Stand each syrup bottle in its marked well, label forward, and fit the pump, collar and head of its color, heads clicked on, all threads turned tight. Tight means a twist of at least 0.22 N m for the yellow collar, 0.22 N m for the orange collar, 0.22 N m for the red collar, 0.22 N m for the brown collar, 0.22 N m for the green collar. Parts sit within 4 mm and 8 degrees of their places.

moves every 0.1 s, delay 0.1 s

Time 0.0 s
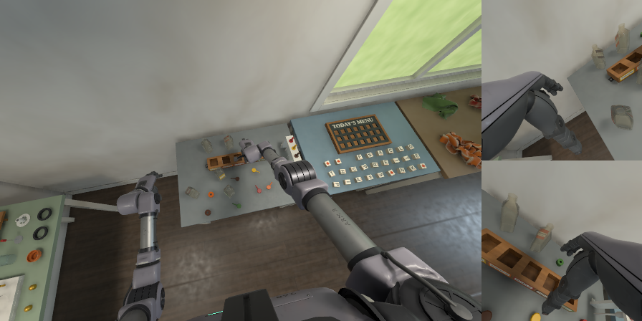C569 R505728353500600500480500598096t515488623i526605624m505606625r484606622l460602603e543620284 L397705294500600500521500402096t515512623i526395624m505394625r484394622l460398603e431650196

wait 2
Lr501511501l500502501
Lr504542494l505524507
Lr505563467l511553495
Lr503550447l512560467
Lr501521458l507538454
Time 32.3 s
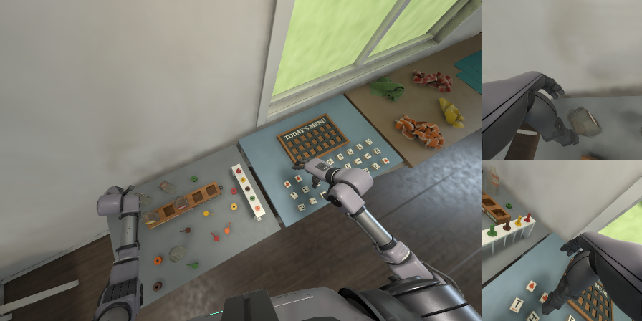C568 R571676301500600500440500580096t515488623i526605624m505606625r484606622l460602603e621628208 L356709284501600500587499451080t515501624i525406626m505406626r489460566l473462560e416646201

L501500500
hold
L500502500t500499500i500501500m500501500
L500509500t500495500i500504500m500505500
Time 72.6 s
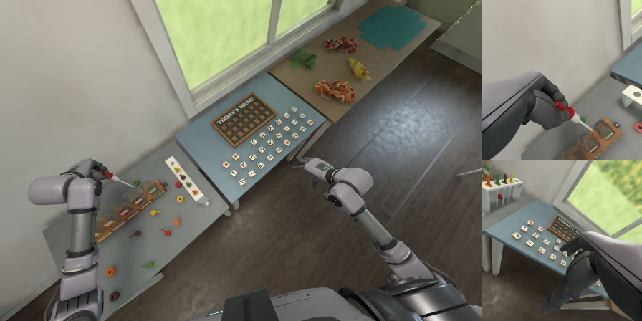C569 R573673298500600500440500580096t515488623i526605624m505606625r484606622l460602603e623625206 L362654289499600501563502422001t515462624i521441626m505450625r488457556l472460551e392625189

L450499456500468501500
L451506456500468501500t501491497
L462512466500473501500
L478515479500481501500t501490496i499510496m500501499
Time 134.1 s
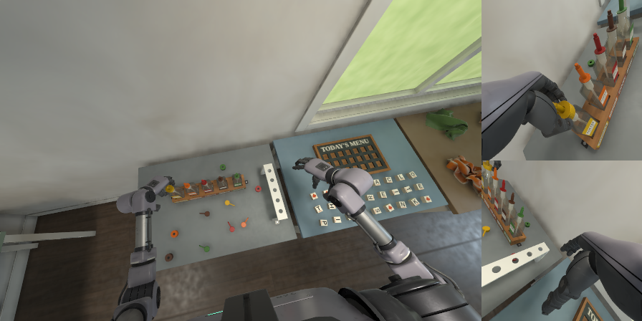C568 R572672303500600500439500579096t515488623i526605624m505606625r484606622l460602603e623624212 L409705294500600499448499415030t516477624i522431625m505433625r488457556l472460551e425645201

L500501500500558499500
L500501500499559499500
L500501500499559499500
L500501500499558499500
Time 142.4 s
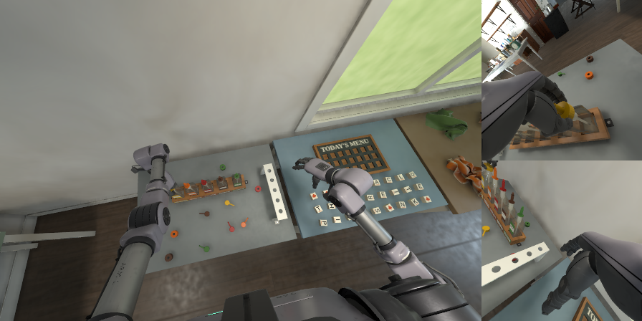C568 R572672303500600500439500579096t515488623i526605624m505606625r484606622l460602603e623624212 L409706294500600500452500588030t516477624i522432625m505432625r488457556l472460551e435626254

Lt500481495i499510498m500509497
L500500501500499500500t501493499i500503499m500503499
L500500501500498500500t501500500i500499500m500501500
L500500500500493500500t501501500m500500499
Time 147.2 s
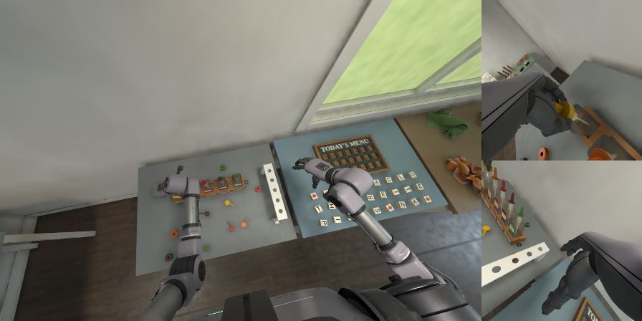C568 R572672303500600500439500579096t515488623i526605624m505606625r484606622l460602603e623624212 L409706294500600499597500476030t515476624i522431625m505431625r489460561l473463555e460649209

L500500500501558500500r500499497l500499498
L500500499501557499500r500499497l500499498
L499500500500558499500
L500500500500557499500
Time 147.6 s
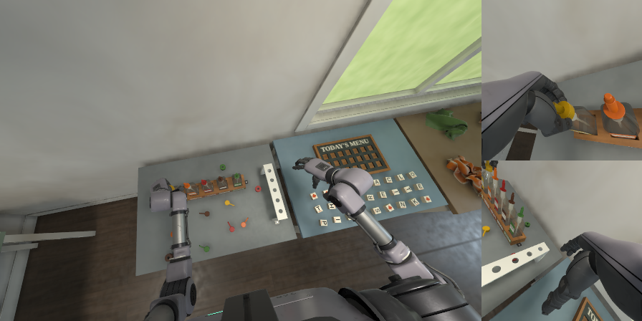C568 R572672303500600500439500579096t515488623i526605624m505606625r484606622l460602603e623624212 L409707293500600499550499413030t515475624i522431625m505431625r488459557l473462553e449650197

L500500500501557499500r500499499l500499499
L500500500501557499500
L500500500500559499500
L500500500500557499500
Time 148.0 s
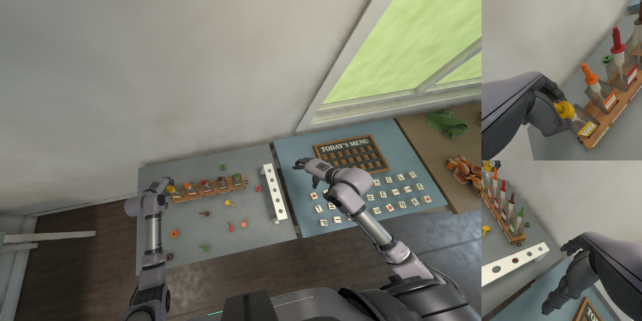C568 R572672303500600500439500579096t515488623i526605624m505606625r484606622l460602603e623624212 L409707293498600500472499404030t515476624i522431625m505431625r488458556l472461552e429647198

L500500501499558498500i499512497r500499500l500499499
L500500501499558498500
L500500501499558498500
L500500500499558499500
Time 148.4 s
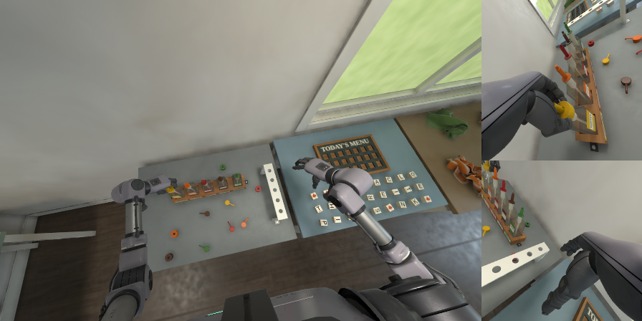C568 R572672303500600500439500579096t515488623i526605624m505606625r484606622l460602603e623625212 L409707294499600500411499454030t515476624i522431625m505432625r488457556l472460551e421641218

L500500500499558499500
L500500501499558500500
L501500501499559500500
L501500500499557500500
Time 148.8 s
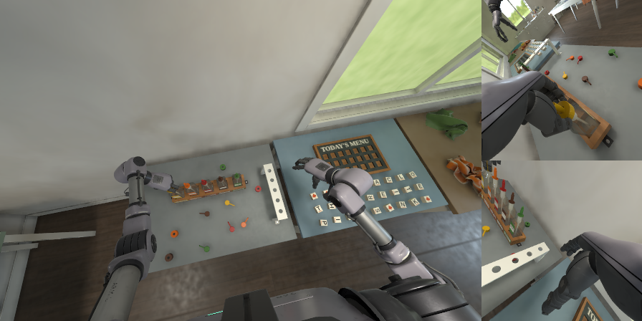C568 R572672303500600500439500579096t515488623i526605624m505606625r484606622l460602603e623625212 L409707294499600501405499533030t515476624i522431625m505432625r488457556l472460551e427632243

L501500500498553500500
L501500500498545501500
L502500500499528501500
hold
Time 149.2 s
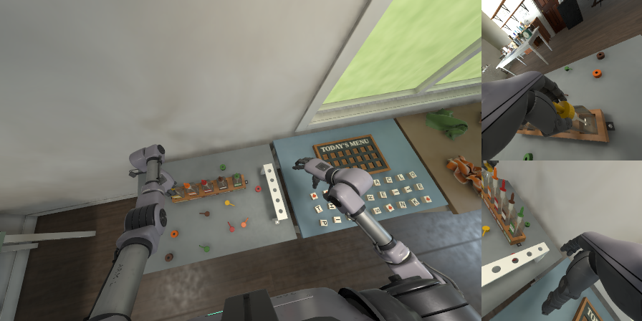C568 R572672303500600500439500579096t515488623i526605624m505606625r484606622l460602603e623625212 L409707294500600500447500585030t515476624i522431625m505432625r488457556l472460551e434626254

hold
L500500500
Lt502481495i499509498m500510497
Lt500493499i500503499m500503499
L500500500500498500500t500501500i500499500m500499500
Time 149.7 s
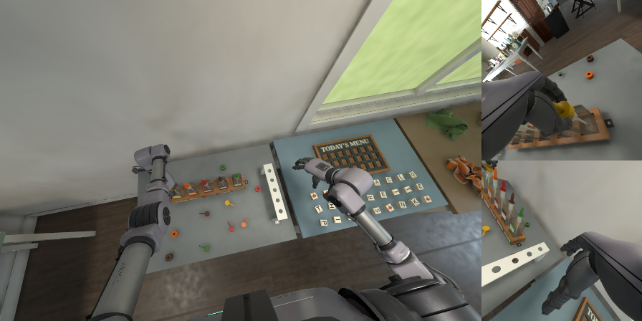C568 R572672303500600500439500579096t515488623i526605624m505606625r484606622l460602603e623624212 L409707294500600500451500587031t515476624i522431625m505431626r488457556l472460551e435626254

L500500500500493500500
L500500500500486500500t500501500
L500501500500469500500i500499500m500499500
L500501500500452500500t500502500i500497500m500497500
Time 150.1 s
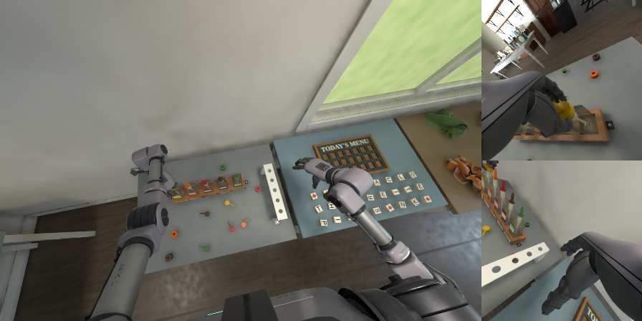C568 R572672303500600500439500579096t515488623i526605624m505606625r484606622l460602603e623624212 L410707294499600500432499573035t515479624i523429625m505430626r488457556l472460551e432627252

L499500499500444499500t500504500i500495500m500495500r500501503l500501502
L499499499500442499500t500503500i500495500r500502506l500501504
L500500499501441499500i500498500r500503507l500501504
L501500499501442499500r500502506l500501505
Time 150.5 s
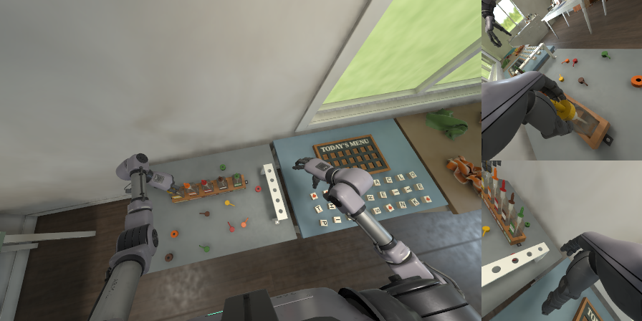C568 R572672303500600500439500579096t515488623i526605624m505606625r484606622l460602603e623624212 L409707294499600499400499503042t515481624i523424625m505425626r489459561l473461554e423637232

L501500499501440499500i500501500r500501504l500501504
L500500500501440499500l500501504
L501500500501440500500
L501500500501441500500r500500501
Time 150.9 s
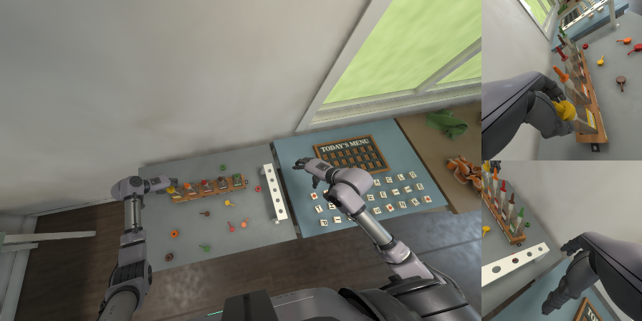C568 R572672303500600500439500579096t515488623i526605624m505606625r484606622l460602603e623624212 L409707294500600498431499428042t515482624i523424625m505425626r489460565l473462559e423644207

L501500500502441500500
L500500500502442500500
L500499500501441501500
L500499500500440501500
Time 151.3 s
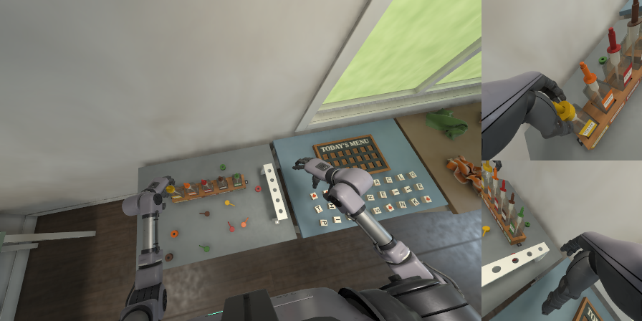C568 R572672303500600500439500579096t515488623i526605624m505606625r484606622l460602603e623625212 L409707293501600499507499400042t515482624i523425625m505425626r489460566l473462559e439649195

L501499501500440501500
L501500501500442502500
L501500501500440502500
L501500501500440502500
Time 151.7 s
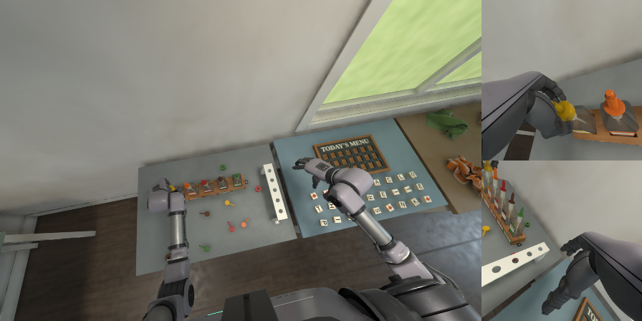C568 R572672303500600500439500579096t515488623i526605624m505606625r484606622l460602603e623625212 L409707293502600500579499438042t515482624i523425625m505425626r489460566l473462559e457650202

L500499501500441502500
L499499501499442501500
L500499501499442501500
L500499500499441501500
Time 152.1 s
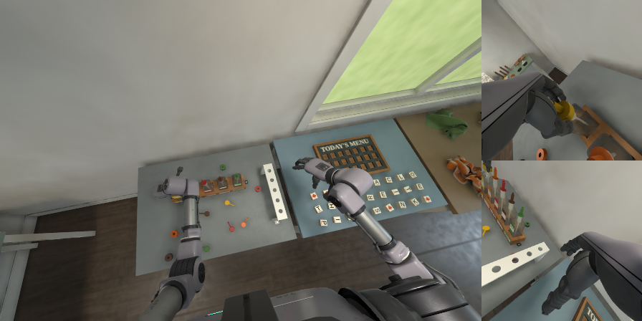C568 R572672303500600500439500579096t515488623i526605624m505606625r484606622l460602603e623625212 L409707294501600501599499516042t515482624i523425625m505425626r489460566l473462559e460647220

L500499500499446501500
L499499500498454500500
L499498500498472500500
L500498500499488500500
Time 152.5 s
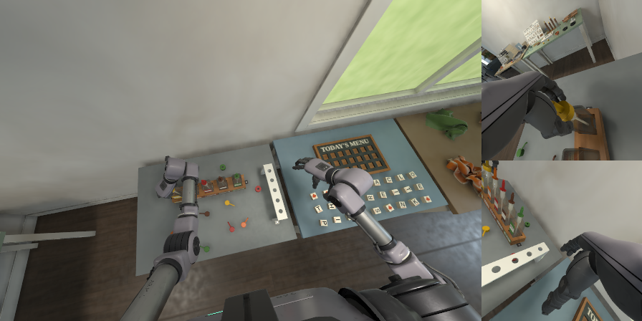C568 R572672303500600500439500579096t515488623i526605624m505606625r484606622l460602603e623624212 L409707294500600501571500570042t515482624i523425625m505425626r489460566l473462559e455641237

hold
hold
L500500500500501500500t500498500i500501500m500502500
L500500499500502500500t500495500i500505500m500506500
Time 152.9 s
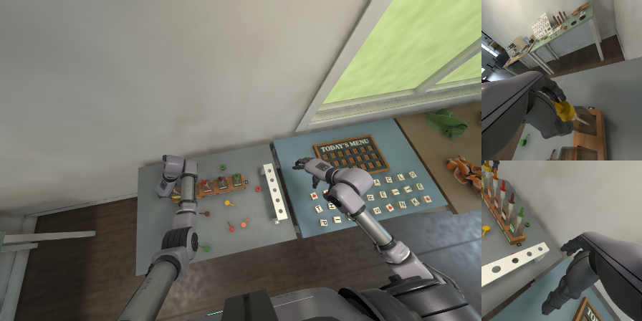C568 R572672303500600500439500579096t515488623i526605624m505606625r484606622l460602603e623624212 L409707294500600500570500571042t515481624i523425625m505425626r489460566l473462559e454641237

L501500499500502500500
L501500500500503500500t500496500i500505500m500506500
L500500500500504500500t500501500i500505500m500506500
L500500500500506500500t501493499i500503500m500504499
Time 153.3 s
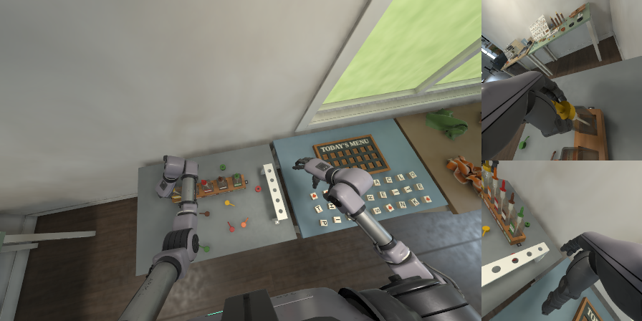C568 R572672303500600500439500579096t515488623i526605624m505606625r484606622l460602603e623624212 L409707293500600500573500568033t515479625i523430625m505431626r489460566l473462559e455641236

L500500500500511500500t502477494i499509498m500509496r500500498l500500498
L501501500500519500500t504463487i499515495m500514493r500500497
L500501500500534500500t504462485i499518494m500517492r500500497l500500497
L500501500500547500500t504462484i498521493m500520491r500500497
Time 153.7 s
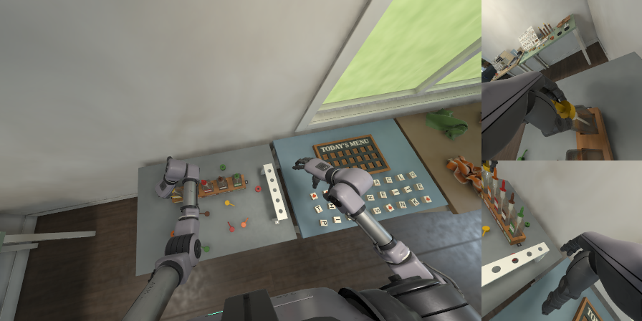C568 R572672303500600500439500579096t515488623i526605624m505606625r484606622l460602603e623624212 L409707293500600500589500545029t515475624i523430625m505432625r489460563l473462557e458644229

L500501500500554500500t504463485r500500497l500500498
L500501500500557500500m500519492r500500497l500500498
L500501500501557500500r500500497l500500498
L500501500501557500500
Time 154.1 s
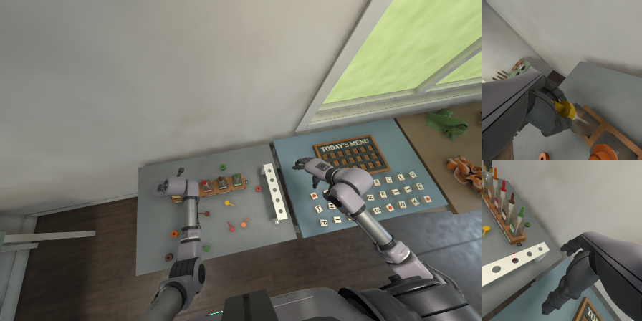C568 R572672303500600500439500579096t515488623i526605624m505606625r484606622l460602603e623624212 L409707294500600499595499469029t515475624i523430625m505432625r489460560l473462555e460649210

L500501499501557500500r500499497l500499498
L500501500501556499500
L500501500501557499500
L500501500500556499500r500499499l500499498
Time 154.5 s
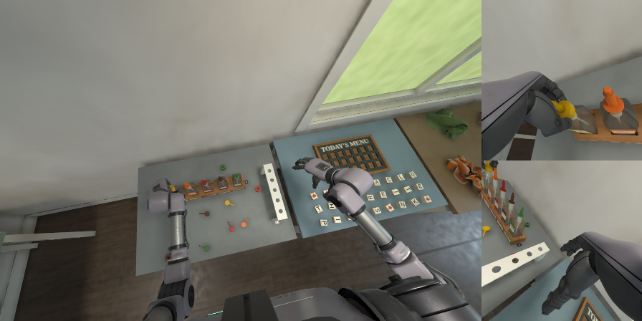C568 R572672303500600500439500579096t515488623i526605624m505606625r484606622l460602603e623624212 L409707293500600500544500410029t515475624i523430625m505432625r488459557l473461553e449650197

L501501500500556499500
L501501501500558499500
L501501500500557499500r500499499l500499499
L501501500500557498500
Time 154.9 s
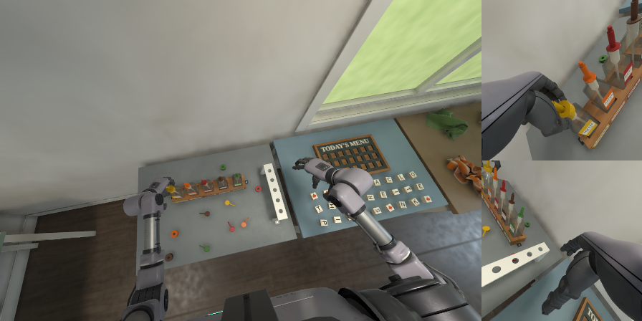C568 R572672303500600500439500579096t515488623i526605624m505606625r484606622l460602603e623624212 L409707293498600500467499406029t515475624i522430625m505432625r488458556l472460551e430647198

L501501500499557498500
L501501500499555498500
L501501500499552498500
L501501499499546498500
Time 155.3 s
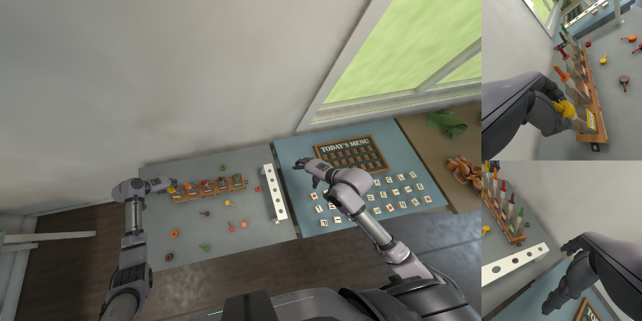C568 R572672303500600500439500579096t515488623i526605624m505606625r484606622l460602603e623625212 L409708294499600501410499456029t515475624i522431625m505432625r488457555l472460550e421642216

L502500499499538499500
L502500499499530499500
L502500499499527499500
L502500499499526500500
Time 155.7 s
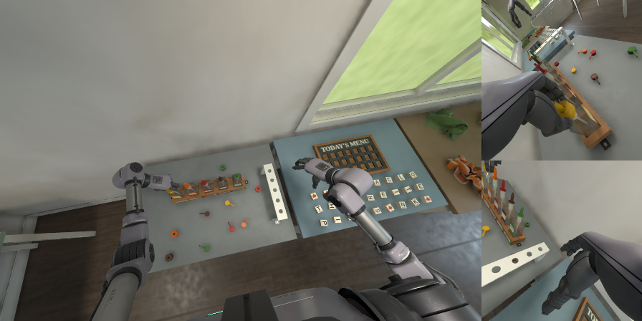C568 R572672303500600500439500579096t515488623i526605624m505606625r484606622l460602603e623625212 L409708294500600501400500501029t516475624i522431625m505433625r488457555l472460550e423637231

L502500499499526500500
L501500498498526500500t500462484m500517493
L500500499500496500500
hold
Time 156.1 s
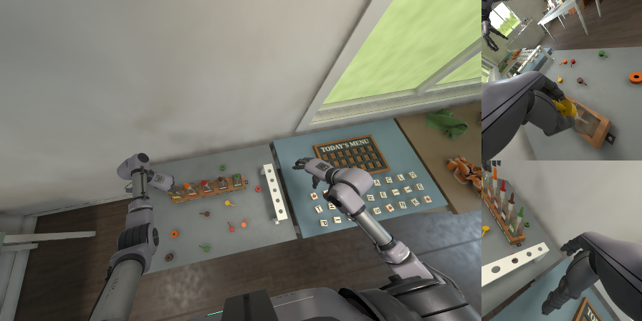C568 R572672304500600500439500579096t515488623i526605624m505606625r484606622l460602603e623625212 L410708294499600501403499523028t520476624i523430625m505435625r488457555l472460550e425635237

Lt497462484m500515494
hold
hold
L500500499500500500500t499470490i499516496m500513495
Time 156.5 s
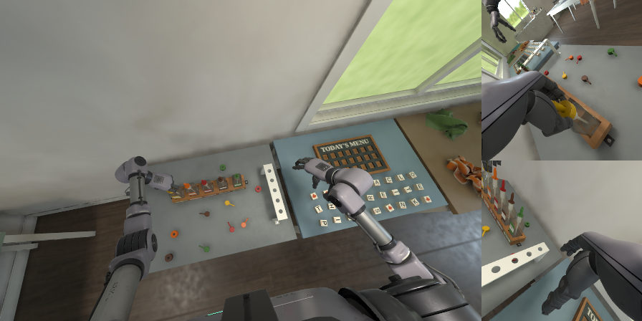C568 R572672303500600500439500579096t515488623i526605624m505606625r484606622l460602603e623624212 L409708294499600502401499515029t516476624i523430625m505434625r488457555l472460550e424636235

L500500500500499500500t500490498i500505499m500505499
Lt501500500i500499500m500500499
L500499499500499500500t500501500m500499500
L501497499500494500500i500499500
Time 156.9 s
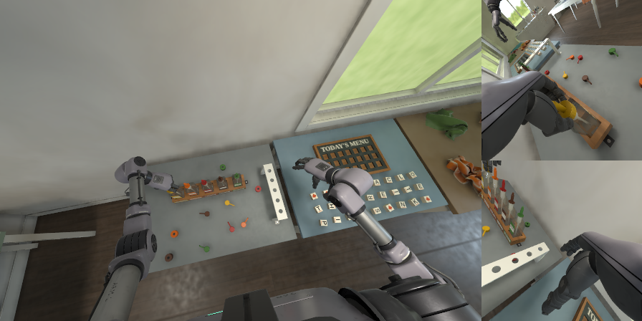C568 R572672303500600500439500579096t515488623i526605624m505606625r484606622l460602603e623624212 L409707294500600502401499513033t517478625i523429625m505432626r488457555l472460550e424636234

L500493499499486500500t499500500m500499500
L500484500500479500500t500501500i500497500m500497500
L499473501500474500500t500506499i501494500m500492499r500501503l500501503
L500463500500472500500t499508499i501491500m500490499r500501505l501502505
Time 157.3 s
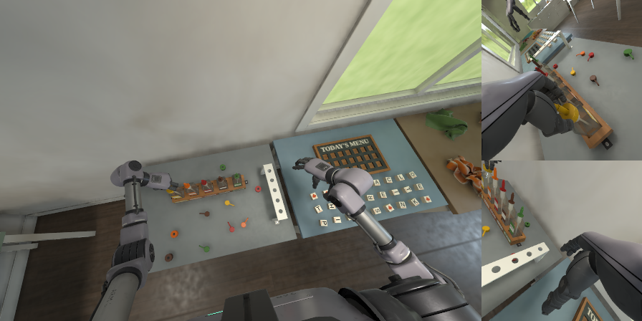C568 R572672303500600500439500579096t515488623i526605624m505606625r484606622l460602603e623624212 L409701294499600501401499487038t516480625i523426625m505428626r488458556l472460551e421639223

L500457500500473500500t499509500i501489500m500490500r500501505l501503506
L500465499500483499500t499507500i501491500m500492500r500501506l500501505
L500476500i500496500r500501505l500500504
L500484501r500501504
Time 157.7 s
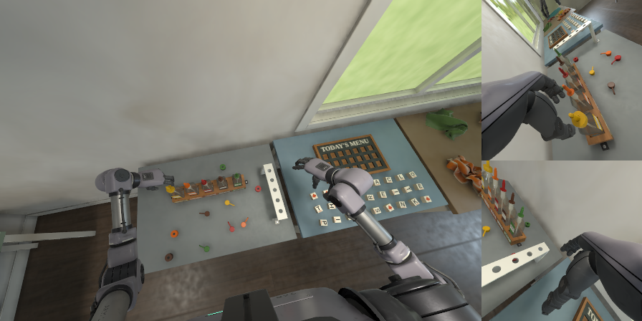C568 R572672303500600500439500579096t515488623i526605624m505606625r484606622l460602603e623624212 L409687294499600501408499462059t515490624i524415625m505417625r489459563l473462558e416640213

L500487501i500502500
L500492500r500500501
Lr500500501
hold
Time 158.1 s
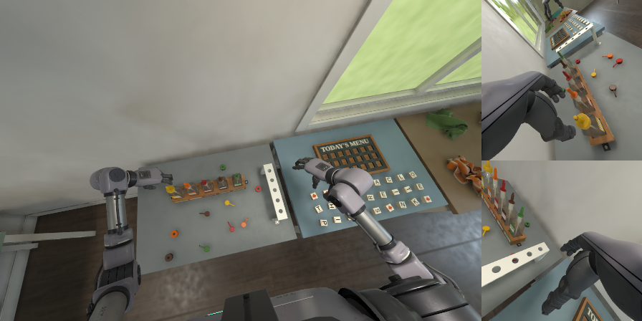C568 R572672303500600500439500579096t515488623i526605624m505606625r484606622l460602603e623624212 L409683294499600501408499462059t515490624i524416625m505417625r489460566l473462559e415639213

Lt500499500
L500500500 B500499500
B500490500
B501475500
B502459499
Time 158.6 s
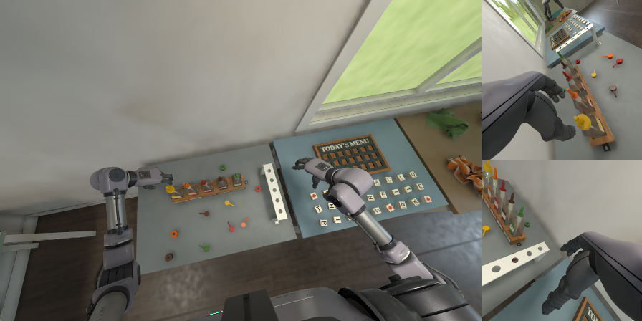C568 R574672304500600500439500579096t515488623i526605624m505606625r484606622l460602603e626625213 L412683294499600500408499462058t515490624i524416625m505417625r489460566l473462559e418639213

B502451499
B501454499
B501465500
B501483500
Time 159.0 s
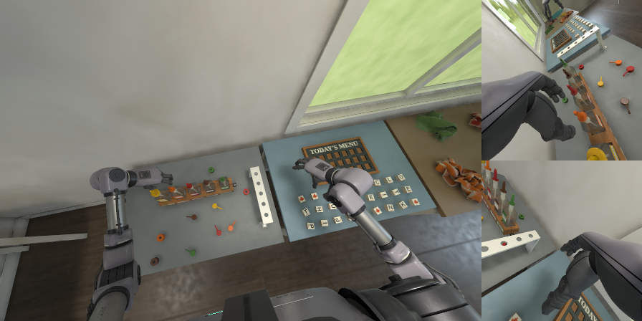C569 R574673300500600500440500580096t515488623i526605624m505606625r484606622l460602603e623626208 L412685293499600501407500463058t515490624i524416625m505417625r489460566l473462559e415641212

hold
hold
hold
hold
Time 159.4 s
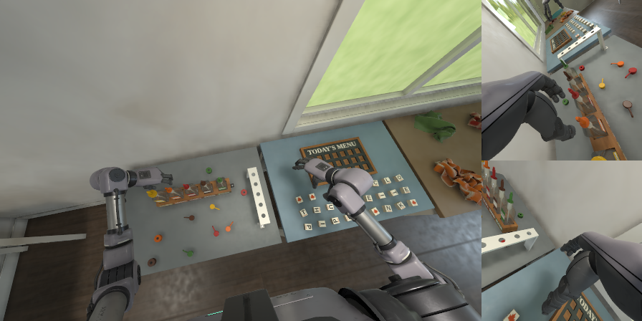C568 R577676299500600500441500581096t515488623i526605624m505606625r484606622l460602603e626628206 L415687293499600501407499464058t515490624i524416625m505417625r489460566l473462559e418643212

hold
hold
L497503493500498500500
L493508483500495500500
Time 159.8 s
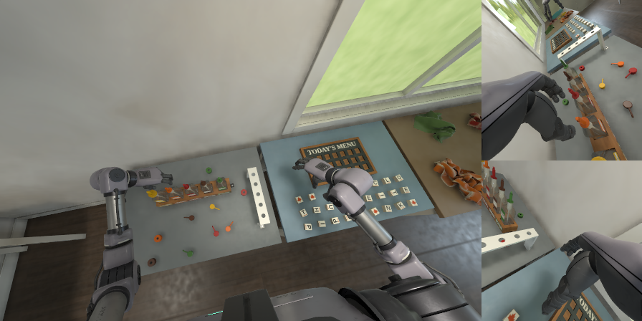C568 R577676299500600500441500581096t515488623i526605624m505606625r484606622l460602603e626628206 L415688293499600501407500463058t515490624i524416625m505417625r489460566l473462559e418643211

L486515466500490500500
L481521455500486500500
L478524448500484500500
L478525447500484499500
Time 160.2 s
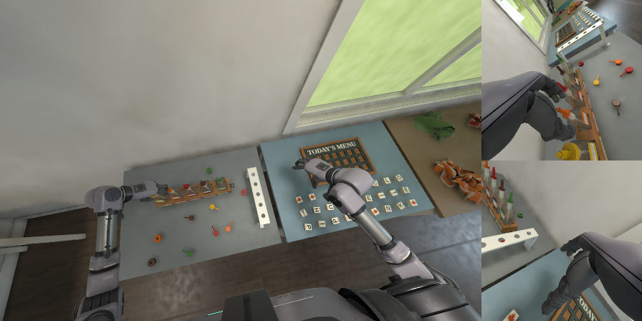C568 R577676299500600500441500581096t515488623i526605624m505606625r484606622l460602603e626628207 L407695277499600500415499448058t515490624i524416625m505417625r489460566l473462559e408639190

L478524446500484499500
L478524447500484500500
L478525448500484500500
L479527450500484500500
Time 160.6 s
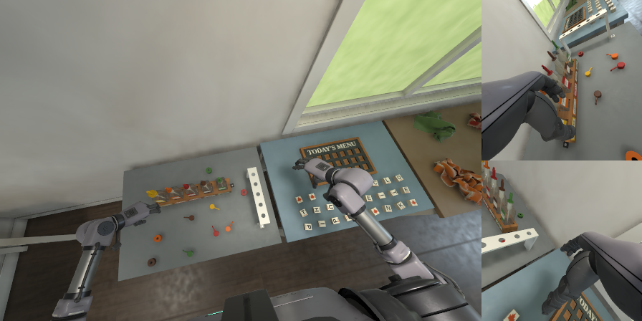C568 R577676299500600500441500581096t515488623i526605624m505606625r484606622l460602603e626628207 L398705255499600500429499430058t515490624i524416625m505417625r489460566l473462559e397624168

L480532454501484500500
L483540459501484500500
L486548467500484500500
L490554475500484500500
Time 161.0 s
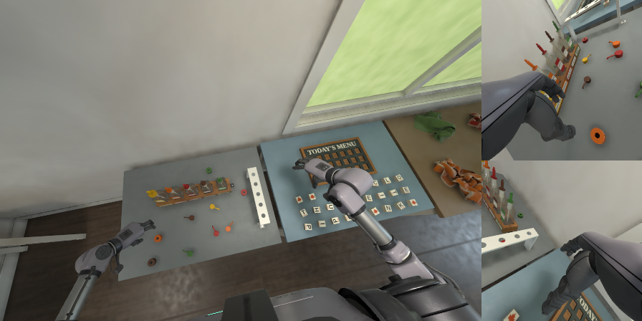C569 R577676299500600500441500581096t515488623i526605624m505606625r484606622l460602603e626628206 L391721238500600500447500415058t515490624i524416625m505417625r489460566l473462559e400622160

L493557484500484500500
L496557489500485500500
L499542496500489500500
L500526498500493500500
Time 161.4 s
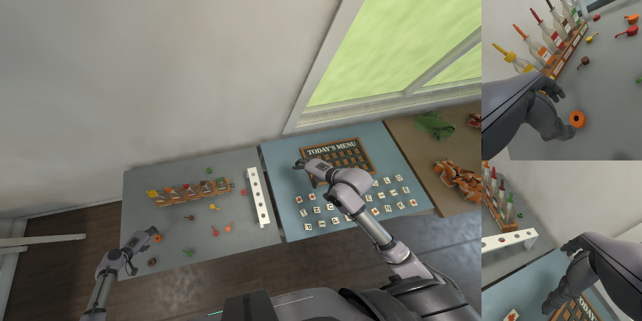C568 R577676299500600500441500581096t515488623i526605624m505606625r484606622l460602603e626628206 L389743233501600500465501406058t515490624i524416625m505417625r489460566l473462559e411635167

L499510499
hold
hold
hold
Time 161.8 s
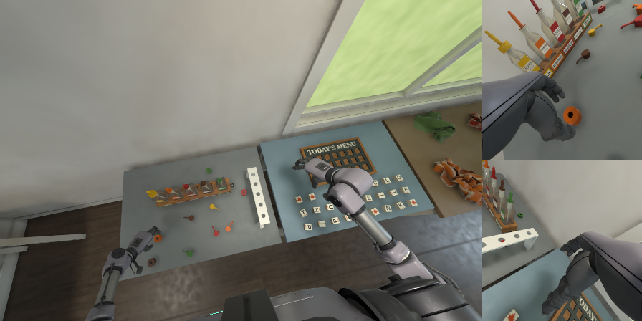C568 R577676299500600500441500581096t515488623i526605624m505606625r484606622l460602603e626628206 L389745232501600500468501405058t515490624i524416625m505417625r489460566l473462559e412637169

hold
hold
L499500500
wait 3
L500505500t500498500i500502500m500502500
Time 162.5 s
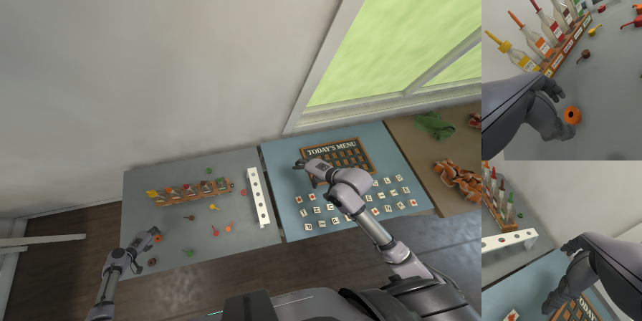C568 R577676299500600500441500581096t515488623i526605624m505606625r484606622l460602603e626628206 L388745232501600500468501405058t515490624i524416625m505417625r489460566l473462559e412637169

L500511500499500501500t500494500i500505500m500505500
L501516501
L501517500t500495500i500505500m500505500
L500514500t500496500i500505500m500505500
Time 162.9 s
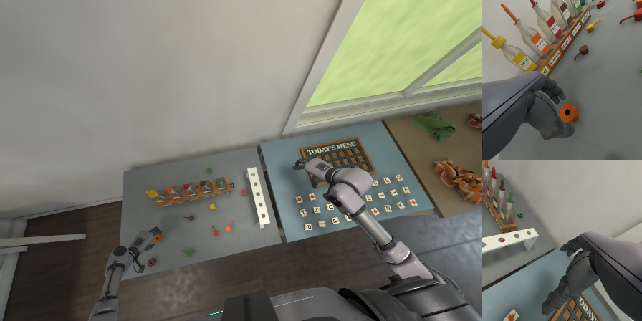C568 R577676299500600500441500581096t515488623i526605624m505606625r484606622l460602603e626628206 L389751232500600500468500405048t515484624i523422625m505422625r489460566l473462559e414640175

L500511500t500497500i500505500m500505500
L500506500t500497500i500505500m500505500
L500502500t500497500i499505500m500505500
Lt500496500i499505500m500505500
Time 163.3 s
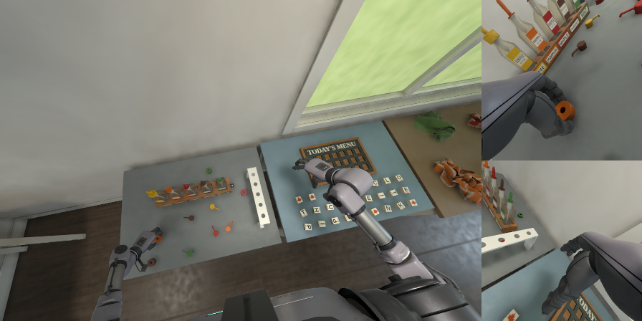C568 R577676299500600500441500581096t515488623i526605624m505606625r484606622l460602603e626628206 L389754232500600499468499405038t515480624i523428625m505428625r489460566l473462559e415641178

Lt500496500i499505500m500505500
Lt499500500i499506500m500505500
Lt500496499i500502499m500501499
Lt501487497i500505498m500504498r500500498l500500498
